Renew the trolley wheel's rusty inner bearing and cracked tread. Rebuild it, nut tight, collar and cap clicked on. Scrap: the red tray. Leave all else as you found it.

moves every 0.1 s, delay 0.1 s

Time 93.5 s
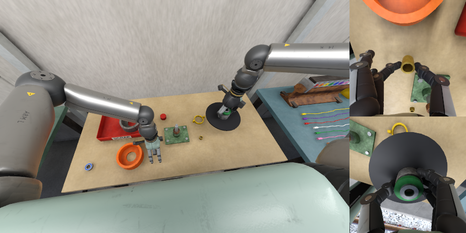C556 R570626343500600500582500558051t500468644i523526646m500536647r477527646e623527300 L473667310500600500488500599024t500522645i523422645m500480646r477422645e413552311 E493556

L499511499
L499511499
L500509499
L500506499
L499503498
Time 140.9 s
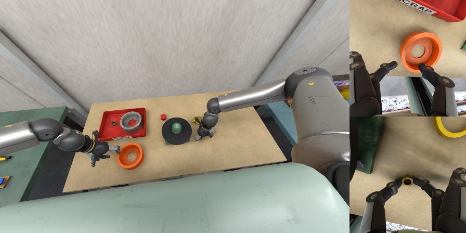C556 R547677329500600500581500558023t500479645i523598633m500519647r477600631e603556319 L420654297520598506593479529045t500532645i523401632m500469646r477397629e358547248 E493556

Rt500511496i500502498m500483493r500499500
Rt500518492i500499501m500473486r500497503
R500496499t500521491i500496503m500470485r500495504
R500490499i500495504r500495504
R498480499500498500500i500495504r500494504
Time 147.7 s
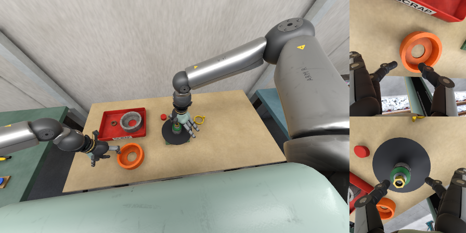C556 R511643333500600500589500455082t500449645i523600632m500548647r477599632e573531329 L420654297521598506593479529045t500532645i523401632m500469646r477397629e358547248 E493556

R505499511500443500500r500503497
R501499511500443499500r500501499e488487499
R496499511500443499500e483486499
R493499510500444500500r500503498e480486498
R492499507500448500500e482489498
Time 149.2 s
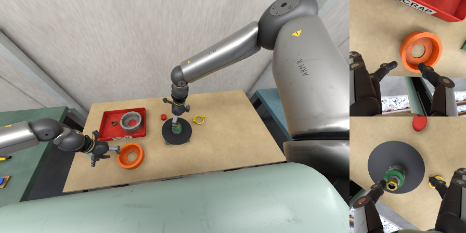C556 R509643346500600500543500590097t500441645i523600632m500556647r477603629e563521328 L420654297521598506593479529045t500532645i523401632m500469646r477397629e358547248 E493556

R507499514t500503501
R513499511t500505501
R518499506t500507501
R521500500t500507501
R521501491t500505501
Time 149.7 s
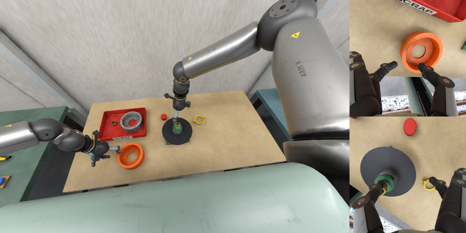C556 R512642353500600500544500590095t500444645i523600632m500556647r477603629e567521328 L421654297521598506593479529045t500532645i523401632m500469646r477397629e359547248 E493556

R516500485
R508499483500499500500t500498500
R500500483t500496499
R493500484t500494499
R488500487t500492499
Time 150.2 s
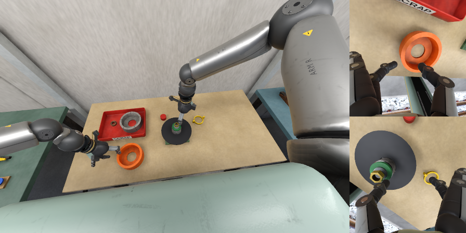C556 R516643347500600500543500590089t500450646i523600632m500556647r477603629e569520328 L420654297520598506593479529045t500532645i523401632m500469646r477397629e358547248 E493556

R484499492t500490499
R481499498t500489499
R482499505t500493499
R487499510t500498499
R494499513t500501500
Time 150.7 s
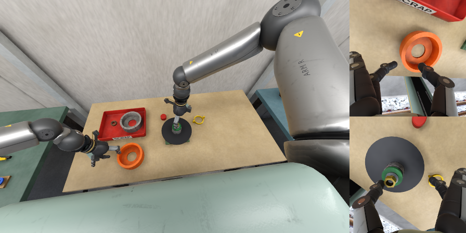C556 R510643345500600500542500591101t500437644i523600632m500556647r477603629e564521328 L420654297521598506593479529045t500532645i523401632m500469646r477397629e358547248 E493556

R501499513t500503500
R508499511t500504501
R513499509t500506501
R517500504t500506501
R520500499t500506501
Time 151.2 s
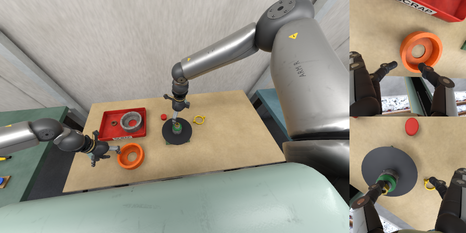C556 R510643352500600500544500590100t500439644i523600632m500556647r477603629e564522328 L420654297521598506593479529045t500532645i523401632m500469646r477397629e359547248 E493556

R521501491t500504501
R516501485
R508500483t500497500
R501500482t500495499
R494500483t500494499
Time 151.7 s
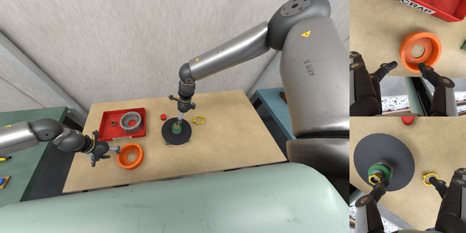C556 R516643349500600500544500590090t500449646i523600632m500556647r477603629e569521327 L420654297520598506593479529045t500532645i523401632m500469646r477397629e358547248 E493556

R488500487t500492499
R484499492t500491499
R481499498t500490499
R482499505t500494499
R487499510t500499499
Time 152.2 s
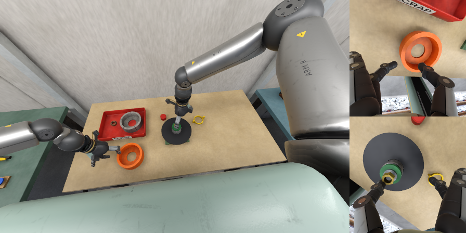C556 R511643345500600500542500591099t500439645i523600632m500556647r477603629e565522328 L420654297520598506593479529045t500532645i523401632m500469646r477397629e358547248 E493556

R495499513
R502500512t500503500
R508499511t500504501
R513499509t500506502
R517500505t500507502
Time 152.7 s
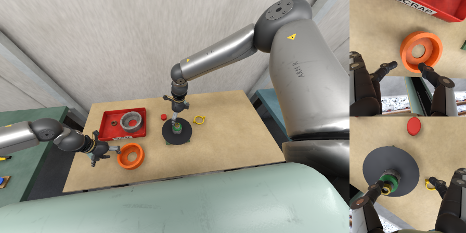C556 R509643352500600500544500590101t500437644i523600632m500556647r477603629e564523328 L420654297521598506593479529045t500532645i523401632m500469646r477397629e359547248 E493556

R519500499t500507501
R521501491
R516501485 L502498498
R508500483t500498500
R501499482t500496500e499496499
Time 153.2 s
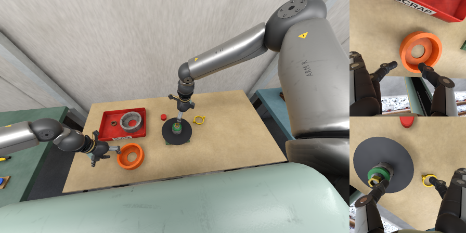C556 R516644350500600500544500590090t500448645i523600632m500556647r477603629e569522328 L420654296520598506593479529045t500532645i523401632m500469646r477397629e358547248 E493556

R494500483t500494500
R489500486t500492499
R484500491t500491499
R481499498t500490498
R482498506t500494499
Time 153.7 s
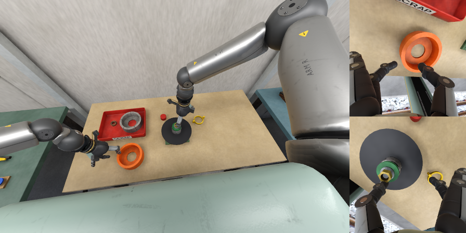C556 R514644344501600500542500591094t500444645i523600632m500556647r477603629e566521328 L420654297520598506593479529045t500532645i523401632m500469646r477397629e357547248 E493556

R487499510t500498499
R495500512t500501500
R502500512t500503501
R508499512t500504501
R513499510t500506501
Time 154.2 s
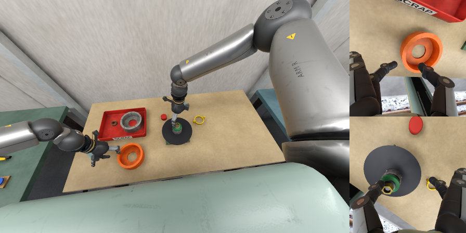C556 R509644349500600500543500590101t500437644i523600632m500556647r477603629e563522328 L420654297521598506593479529045t500532645i523401632m500469646r477397629e359547248 E493556

R520499507t500507501
R527500502t500507501
R528501488
R519499477
R504499473t500499500
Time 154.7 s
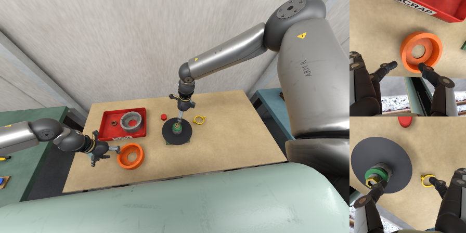C556 R518644350500600500544500590094t500444645i523600632m500556647r477603629e571521327 L420654296520598506593479529045t500532645i523401632m500469646r477397629e358547248 E493556

R489500474t500498500
R476500483
R473500492
R483500497
R496499499
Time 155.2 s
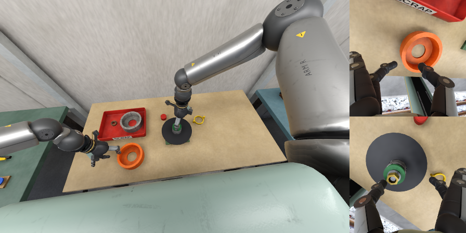C556 R511644342500600500543500590095t500443645i523600632m500556647r477603629e566522328 L420654297521598506593479529045t500532645i523401632m500469646r477397629e358547248 E493556

hold
hold
hold
hold
hold
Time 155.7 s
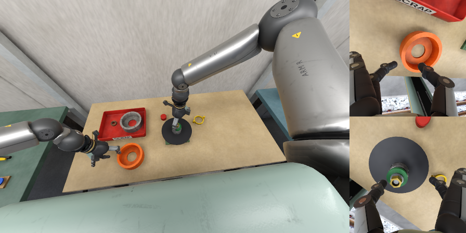C556 R509644342500600500543500590095t500443645i523600632m500556647r477603629e564522328 L420654297520598506593479529045t500532645i523401632m500469646r477397629e358547248 E493556

hold
R500499509
R498499519
R499499520
R502500516
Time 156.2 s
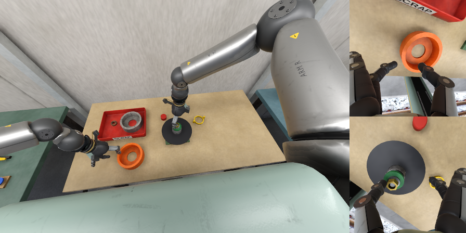C556 R508644346500600500543500590096t500442645i523600632m500556647r477603629e563522329 L420654297521598506593479529045t500532645i523401632m500469646r477397629e358547248 E493556

R507500514t500503500
R513500510t500504500
R517500505t500505500
R520500499
R520500491
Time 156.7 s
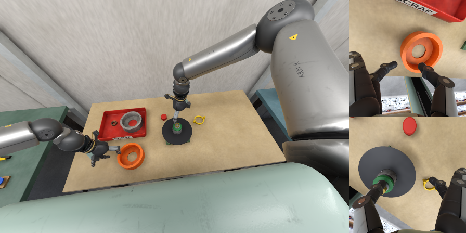C556 R511644353500600500544500590096t500443645i523600632m500556647r477603629e565523328 L420654297521598506593479529045t500532645i523401632m500469646r477397629e359547248 E493556

R515500485
R507500483t500497500
R501500482t500495500e499496499
R494500484t500493500e494498500
R488499487t500491500
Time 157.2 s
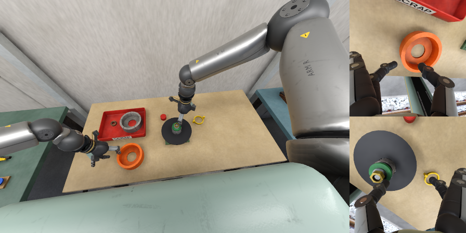C556 R517644347500600500543500590090t500449645i523600632m500556647r477603629e569521328 L420654297520598506593479529045t500532645i523401632m500469646r477397629e358547248 E493556

R484499491t500491499
R481499498t500491499
R484499505
R488500510t500499500
R495500512t500501500
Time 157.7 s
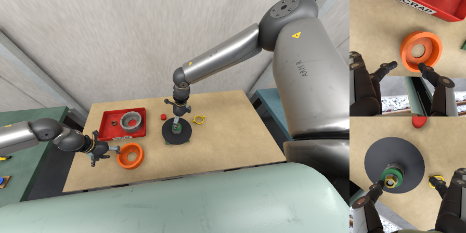C556 R510644345500600500543500590101t500437644i523600632m500556647r477603629e564522329 L420654297521598506593479529045t500532645i523401632m500469646r477397629e358547248 E493556

R501499512t500504501
R508499512
R513499510t500507501
R517500504
R520501499t500507500
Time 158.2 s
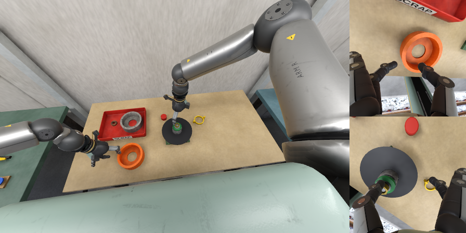C556 R510644352500600500544500590100t500439645i523600632m500556647r477603629e564523329 L420654297521598506593479529045t500532645i523401632m500469646r477397629e359547248 E493556

R520501491
R515500485
R507499483t500497500
R501500482t500495500
R495500480t500493500
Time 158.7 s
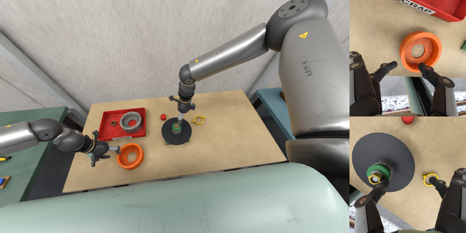C556 R517644348500600500544500590089t500449645i523600632m500556647r477603629e569522328 L420654297520598506593479529045t500532645i523401632m500469646r477397629e358547248 E493556

R490500479t500492499
R482499485t500491499
R479499492t500493499
R487500496t500498500
Rt500501500
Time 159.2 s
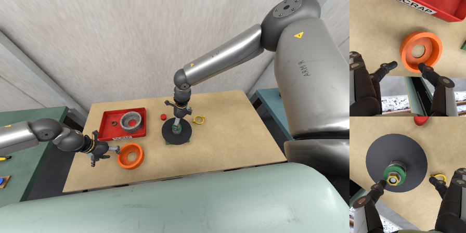C556 R510644342500600500543500590097t500441645i523600632m500556647r477603629e565522328 L420654297521598506593479529045t500532645i523401632m500469646r477397629e358547248 E493556

hold
hold
Rt500501500
hold
hold
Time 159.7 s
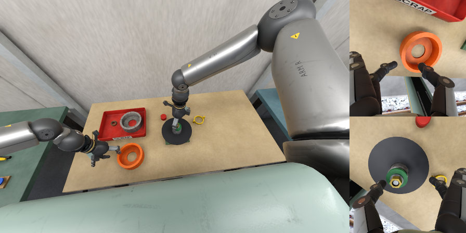C556 R509645342500600500543500590097t500442645i523600632m500556647r477603629e564522328 L420654297520598506593479529045t500532645i523401632m500469646r477397629e358547248 E493556

R498499493500521500500t500504500i500503497m500497500
R496499488500542501500t500507500m500494500
R496499485500544501500t500510500m500491500e502509502
R497499486500535500500t500510500i500503497m500489500e501508502
R498500491500520500500t500508500m500488500e498505501
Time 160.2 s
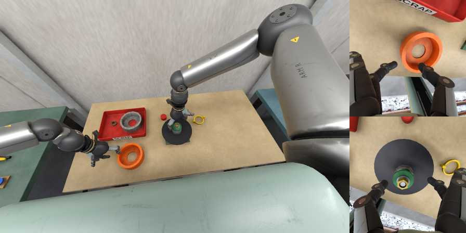C556 R507644337500600500583500556082t500449645i523599632m500549647r477603629e566526329 L420654297521598506593479529045t500532645i523401632m500469646r477397629e358547248 E493556

Rt500506500m500488500e500503501
Rt500506500m500489500
R501499499t500507500m500489500
Rt500508500m500488500
R501499499t500509500m500488500
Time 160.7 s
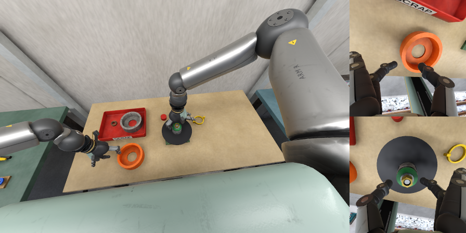C556 R507645336500600500589500546056t500458645i523599633m500532647r477603629e566527329 L420654297521598506593479529045t500532645i523401632m500469646r477397629e358547248 E493556

Rt500510500m500488500
Rt500512500m500494500
Rt500512500m500494500
Rt500512500
Rt500503500m500497499
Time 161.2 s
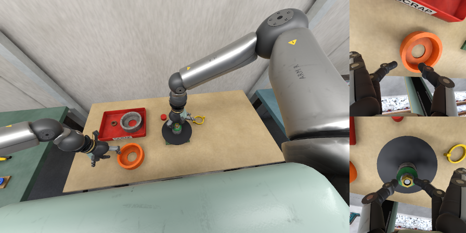C556 R507645336500600500589500546031t500471645i523599633m500519647r477603629e566527329 L420654297521598506593479529045t500532645i523401632m500469646r477397629e358547248 E493556

Rt500509497i500502498m500483493r500498502
Rt500520491i500499500m500465481r500495504
R500499499501502500500t500532483i500497502m500453466r500494505
R500499498501513500500t500533482i500496503m500452463r500494505
R500498498500526501500i500497502m500453464r500494505
